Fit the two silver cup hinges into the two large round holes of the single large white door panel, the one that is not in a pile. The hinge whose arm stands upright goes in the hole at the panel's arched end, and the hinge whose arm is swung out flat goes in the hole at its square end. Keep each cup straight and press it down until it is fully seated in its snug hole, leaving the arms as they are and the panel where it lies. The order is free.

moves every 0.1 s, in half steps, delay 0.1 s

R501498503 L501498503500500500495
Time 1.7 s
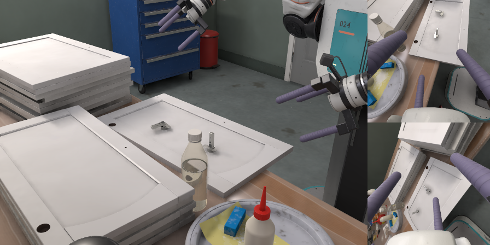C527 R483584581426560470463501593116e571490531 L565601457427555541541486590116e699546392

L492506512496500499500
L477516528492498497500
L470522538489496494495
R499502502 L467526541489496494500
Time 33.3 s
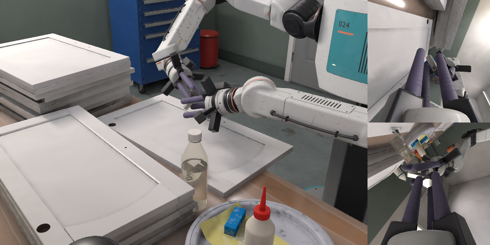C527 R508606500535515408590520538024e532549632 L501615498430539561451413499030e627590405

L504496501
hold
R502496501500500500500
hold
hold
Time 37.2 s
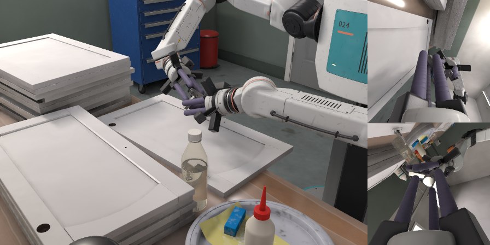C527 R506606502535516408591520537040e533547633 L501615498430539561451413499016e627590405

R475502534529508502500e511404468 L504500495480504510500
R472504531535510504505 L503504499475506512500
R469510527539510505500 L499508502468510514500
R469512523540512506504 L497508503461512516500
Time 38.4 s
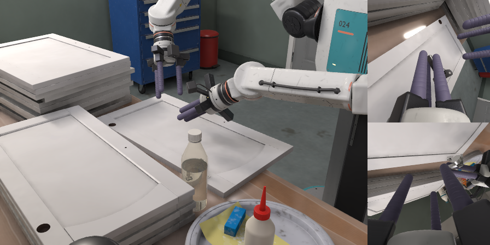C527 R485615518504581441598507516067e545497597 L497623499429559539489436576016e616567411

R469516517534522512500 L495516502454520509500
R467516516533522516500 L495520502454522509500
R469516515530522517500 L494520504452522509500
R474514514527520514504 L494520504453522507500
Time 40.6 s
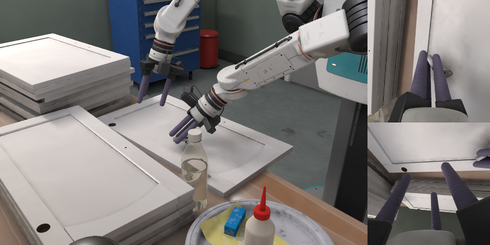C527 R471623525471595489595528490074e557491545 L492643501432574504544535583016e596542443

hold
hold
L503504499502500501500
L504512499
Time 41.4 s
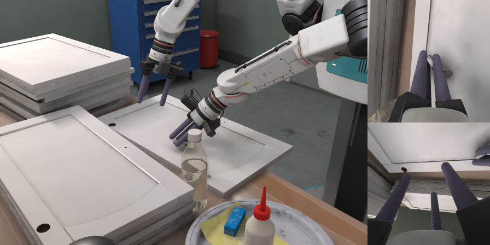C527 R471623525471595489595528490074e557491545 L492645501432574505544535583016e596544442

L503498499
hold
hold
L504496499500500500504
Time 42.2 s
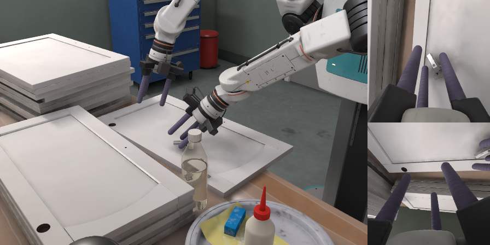C527 R471623525471595489595528490074e557491545 L494643500433574505544535583047e597541441

L565440484499500497500
R503498499 L576438476499500496507
R517504489501500496500 L585440468498498495500
R535512474503500491500 L592444462496498494507
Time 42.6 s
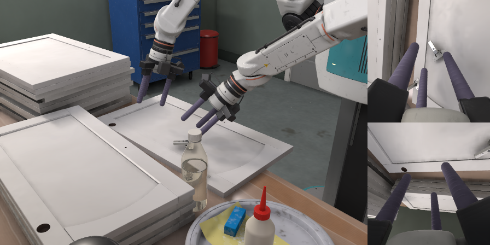C527 R471623525471595489595528490074e557491544 L507630497433574505544534583063e606528435

R550518460505500487500e514516448 L595452459496500492500
R560524451505500485500e517520440 L596458455496500492505
R565528447506500483500e513522443 L594462454496498492500
R568532445507500481500e510524446 L592466456495498490503
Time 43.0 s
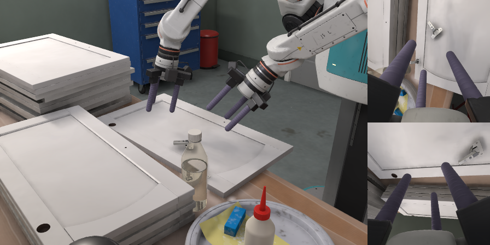C527 R480627517479598492598520491074e560493535 L527620488436577502545535582075e622515427

R565534447507500481500 L582472461495498490500
R560536449506500483500 L569478467496498492500
R551536456505500485500 L552486474
R540536465505500487500 L539490480498500495500
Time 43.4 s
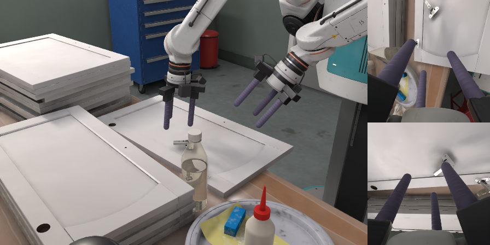C527 R494635506493600497599507491074e563498525 L545613480441580499546535582078e638507421

R525532477 L523494489
R515526488499498496500 L508496496499500497503
R508516496
hold
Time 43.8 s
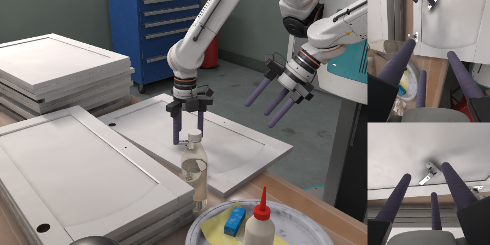C527 R500642500499600500600501492074e561503520 L550612477442582499547534581078e644505420

R502500501500500500500
hold
hold
hold
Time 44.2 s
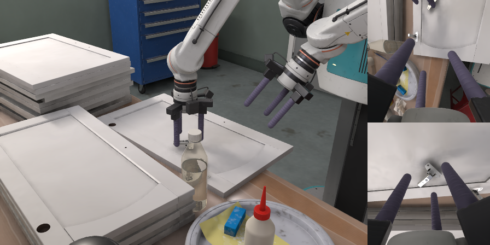C527 R501643500500600500600500492074e560503520 L550612477443582499547534581081e644505420

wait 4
L501500503
hold
hold
hold
R499504502500502500476
R497510501500502500460
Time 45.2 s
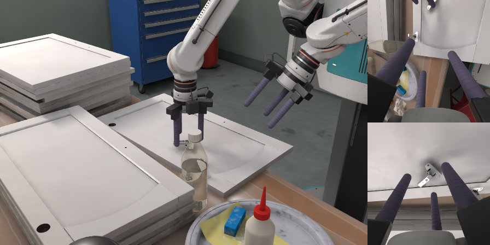C527 R501643500500600500600500492074e560503520 L550612477443582499547534581081e643505420

R497512501500502500460
R499508502500502500460
R502502501
hold
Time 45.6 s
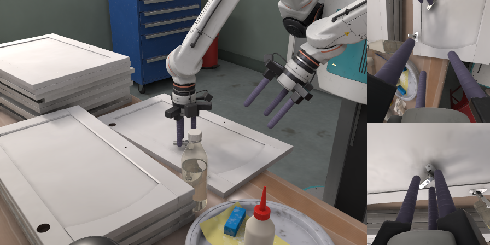C527 R500646500500600500600500490034e559505519 L550612477443582499547534581081e643505420

R502498501500500500492
hold
R500500500
R502504501
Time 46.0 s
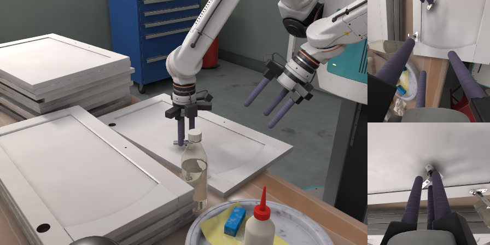C527 R500646500500600500600500490025e559505519 L550612477443582499547534581081e643505420

R502508501
R502506501
hold
R502500501499500502475
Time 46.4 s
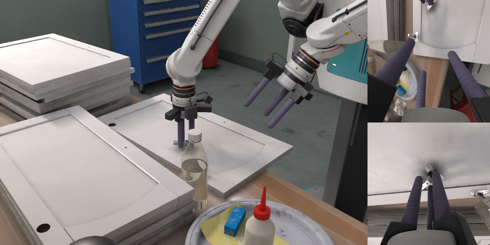C527 R500647500500600500600500490025e558506519 L550612477443582499547534581081e643505420

hold
hold
hold
hold
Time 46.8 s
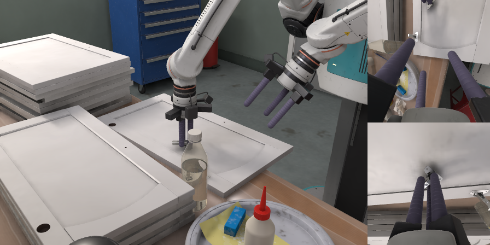C527 R500647500500600500600500490016e558506519 L550612477443582499547534581081e643505420

hold
R501488503
R499474504500498500500e511494500
R487462508500490500500
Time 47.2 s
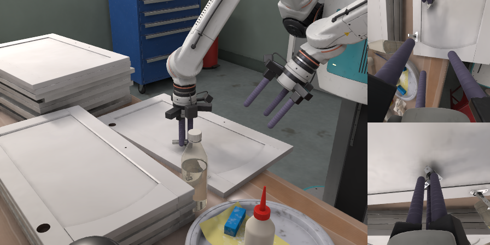C527 R500646500500600500600500490016e558505519 L550612477443582499547534581081e643505420

R471458517500482500500
R450470529501470498500
R429484539500460500500
R416494547500454500500
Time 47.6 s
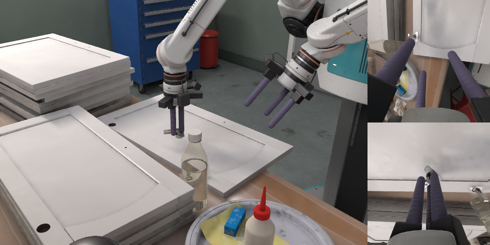C527 R491639504500600500600500509016e557503524 L550612477443582499547534581081e644505420

R411496549500452500500e432526544
R409496549499456502500
R409496549499460502500
R409498549499462502500
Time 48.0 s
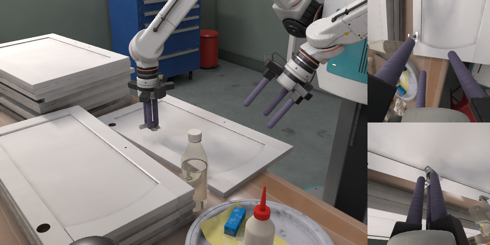C527 R471638515501600500591499542016e542507535 L550612477443582499547534581081e643505420

R411500549501466503500
R414500546501472503500e448548533
R420500542499476502500e454550528
R432502536499482502500
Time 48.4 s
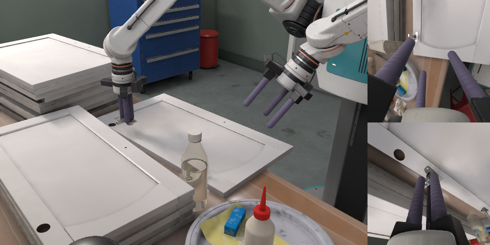C527 R451639525501600500578499563016e529516545 L550612477443582499547534581081e643505420

R447504530499490502500
R461502520499494502500
R474502514
R487500508
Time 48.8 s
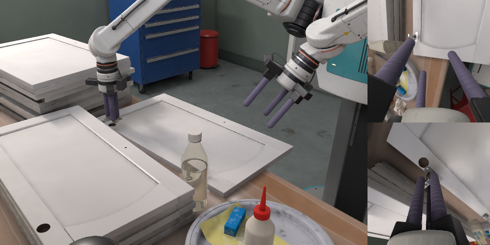C527 R440640531501600500573500569016e522524551 L550612477443582499547534581081e644505420

hold
R501496498
hold
hold
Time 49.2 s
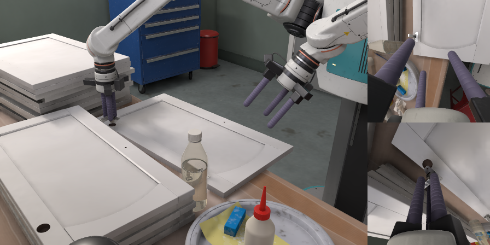C527 R438641532500600500573500569016e521526551 L550612477443582499547534581081e644505420

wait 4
R504494499
hold
hold
hold
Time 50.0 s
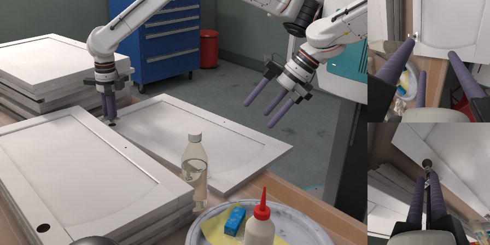C527 R438640532500600500573500569016e521526551 L550612477443582499547534581081e644505420

R496506511
R493514521
R493516521
R495512513
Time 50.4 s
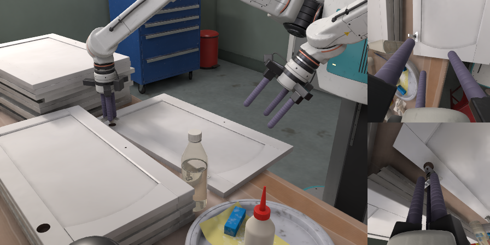C527 R437642534501600500573500569016e520527552 L550612477443582499547534581081e644505420

R501510504
R503508499501502503500
R503508499
R502508501
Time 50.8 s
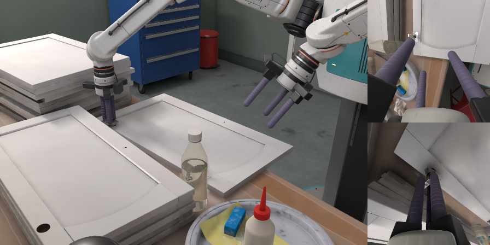C527 R436645535500600500573500568016e519529553 L550612477443582499547534581081e644505420

hold
L502498501
hold
hold
R504498501
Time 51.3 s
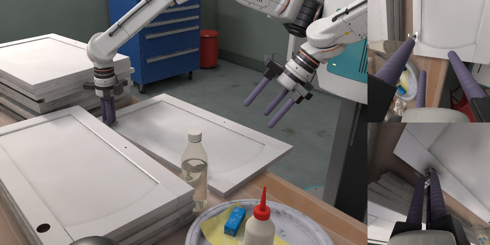C527 R436646535500600500573500568016e518530553 L550612477443582499547534581081e643505420

R504492501
R504490501
R502492501
R502496501
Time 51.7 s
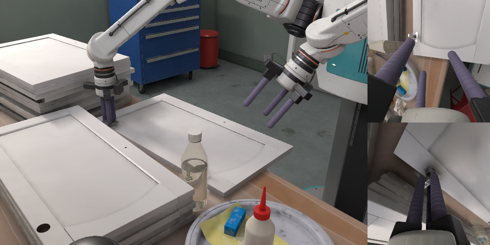C527 R436645536500600500573500568016e519529553 L550612477443582499547534581081e644505420

R502500501
R503504499
R503506499
hold
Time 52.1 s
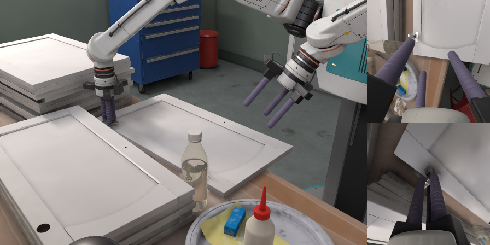C527 R436646536500600500573500568016e519530553 L550612477443582499547534581081e644505420

hold
R504498501
hold
hold
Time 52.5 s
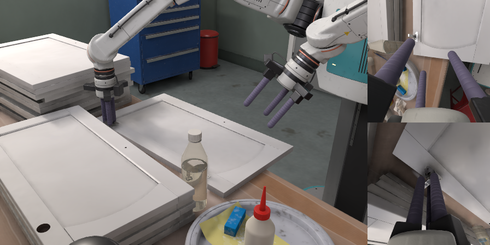C527 R436647536500600500573500568016e518530553 L550612477443582499547534581081e644505420

R502504501
R503510499
R503512499
R502508501
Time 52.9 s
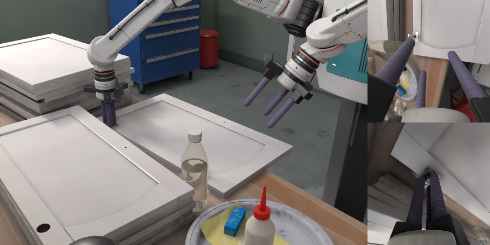C527 R436649536500600500573500568016e518531553 L550612477443582499547534581081e644505420

R502510501
R502512501
hold
hold
R504506501
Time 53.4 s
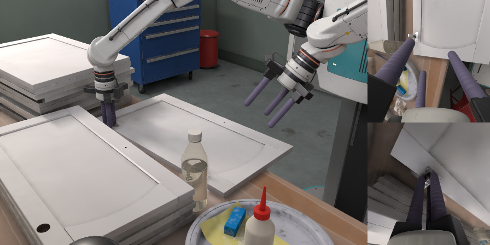C527 R436649536500600500573500568016e518532553 L550612477443582499547534581081e643505420

R504500501500500500514
hold
hold
R506500502
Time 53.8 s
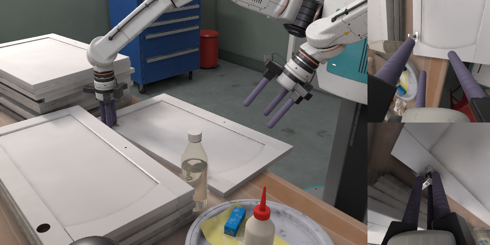C527 R436649535500600500573500568030e518532553 L550612477443582499547534581081e643505420

R506494502500500500512
R506474502
R506446502499500504511e516468497
R516426501498500512500e537434492
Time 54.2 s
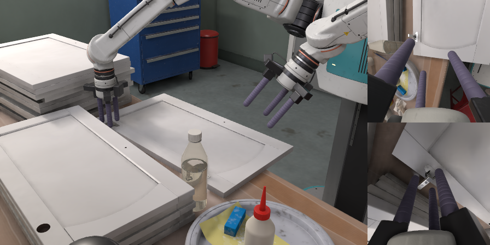C527 R436646536500600500573500568047e518530553 L550612477443582499547534581081e644505420

R528418504495500520509e552412497
R538424507494500523500
R541438510495500526500
R541446510495500528508
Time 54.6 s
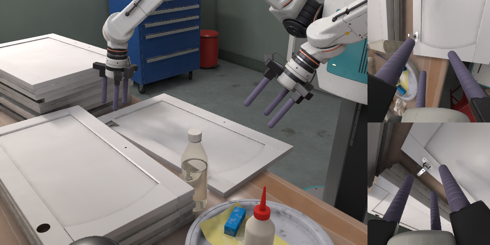C527 R443630537484599496572514568062e530511554 L550612477443582499547534581081e644505420

R545450509493500532500
R549452511493500533500
R549454511493500533506
R549458511493500533500
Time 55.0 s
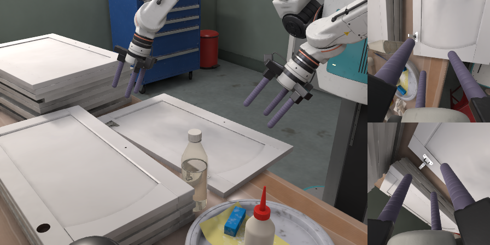C527 R452619539461592491566535567075e546494558 L550612477443582499547534581081e644505420

R545466509494500530504
R536476506496500524500
R522484503497500516500
R511492500499500508500
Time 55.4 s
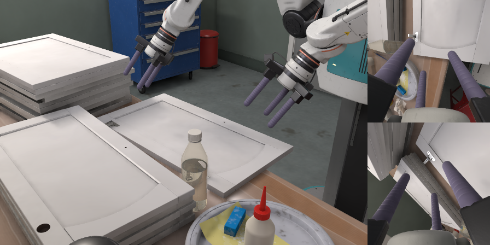C527 R461613541443581487557551565080e558486564 L550612477443582499547534581081e644505420

hold
R503498499500500500500
R502498501
hold
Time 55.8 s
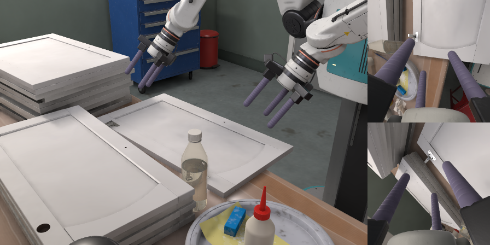C527 R461613541441580486556552565080e559485565 L550612477443582499547534581081e644505420

hold
hold
hold
hold
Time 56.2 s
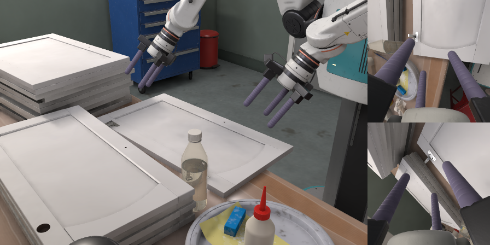C527 R461613541441580486556552565080e559485565 L550612477443582499547534581081e644505420

hold
hold
hold
hold
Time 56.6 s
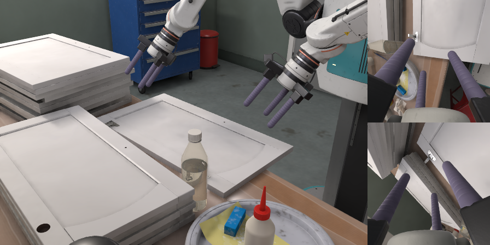C527 R461613541441580486556552565080e559485565 L550612477443582499547534581081e644505420

done
